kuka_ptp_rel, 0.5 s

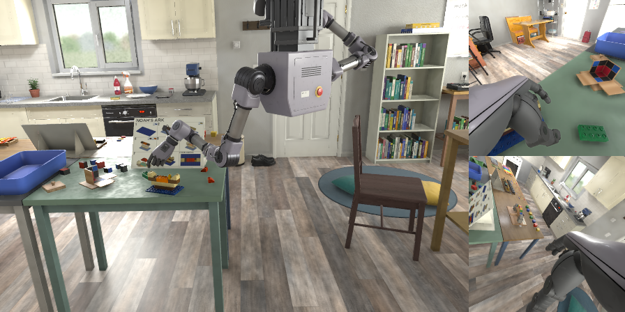R joints 53 99 123 -74 98 -147, 278 -354 565, 0 0 -100, 100 0 0, 96, tips 15 -12 123, 26 105 124, 5 106 125, -16 106 122, -40 102 103. L joints 11 10 93 -29 -90 119, 506 457 106, 51 9 -86, 36 -93 12, 34, tips 15 -12 124, 23 -80 126, 5 -43 74, -11 -40 66, -27 -38 59. Torso joints 737. Base. Camera -1020 1148 668, 75 -59 -31, -63 -78 -3

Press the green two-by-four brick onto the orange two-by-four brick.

L: PTP_REL {A1 14.47, A2 -1.61, A3 -27.47, A4 -1.05, A5 14.39, A6 -6.52}
L: GRIP(34.7)
L: SET_middle({middle_x 0.0, middle_y 0.6, middle_z 1.5})
